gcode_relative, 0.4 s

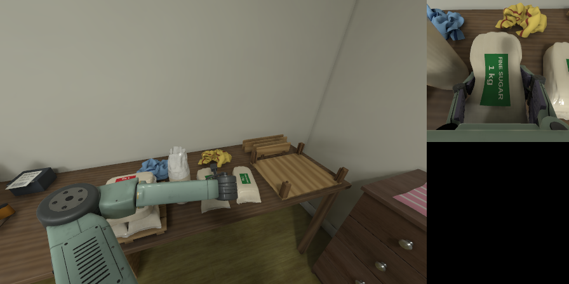R 717 -210 85, 74 -7 -67, -10 -99 -1, 74. Base. Camera 241 -34 592, 81 -32 -48, -37 -93 0

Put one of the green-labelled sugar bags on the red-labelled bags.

G91 G1 X-4.1 Y-2.2 Z10.6 A0.0 B0.2 C-0.5 S70.0
